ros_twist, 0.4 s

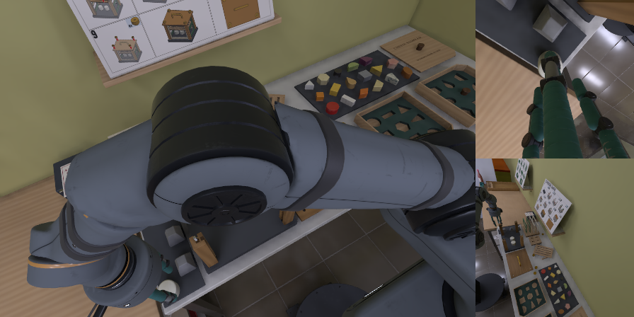R 358 424 91, 0 -2 -100, -16 -99 2, 51. Base. Camera 192 273 670, 53 -19 -82, -46 -89 -9

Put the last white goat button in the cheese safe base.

twist: {linear: {x: -0.001, y: 0.004, z: -0.015}, angular: {x: 0.00, y: 0.00, z: -0.01}}
gripper: {position: 0.051}
cmd_vel: {linear: {x: 0.000, y: 0.000}, angular: {z: 0.000}}
